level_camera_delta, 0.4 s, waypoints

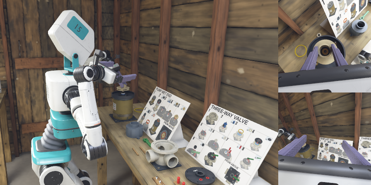R -75 194 1155, 52 7 85, 79 33 -51, 128. L -103 403 1756, 53 83 -17, -30 0 -95, 47. Base. Camera 656, 1 25 97, 100 -2 0

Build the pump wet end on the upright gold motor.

R501499500 L500504499501535501490 B500500500
